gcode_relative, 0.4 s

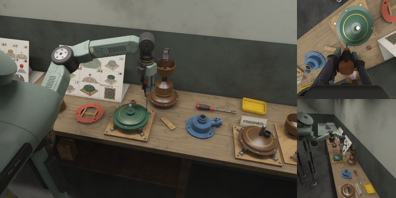R 662 -324 230, 0 0 -100, 51 86 0, 30. Base. Camera -224 -529 934, 74 16 -65, 22 -98 1

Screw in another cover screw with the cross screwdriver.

G91 G1 X0.7 Y-2.1 Z0.0 A0.1 B-0.1 C51.3 S21.4
